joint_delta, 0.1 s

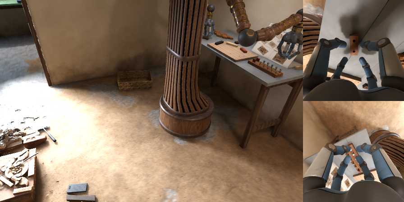R joints -68 -54 92 119 58 -109 -107, 384 -617 207, 0 0 -100, -32 95 0, 32, tips 0 -26 179, 26 0 179, 0 26 179, -26 0 179. L joints 89 71 -125 123 54 -74 -60, 421 399 52, 0 0 -100, 27 96 0, 65, tips 0 42 178, 43 0 179, 0 -43 179, -43 0 179. Torso joints 464. Base. Camera -1059 -1568 808, 31 75 -58, 93 -37 1

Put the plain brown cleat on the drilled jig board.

R499500500500500500500501t500500500i500500500m500500500r499500500 L510503493489500513486501t500499500i500500500m500500500r500500500 B500500500
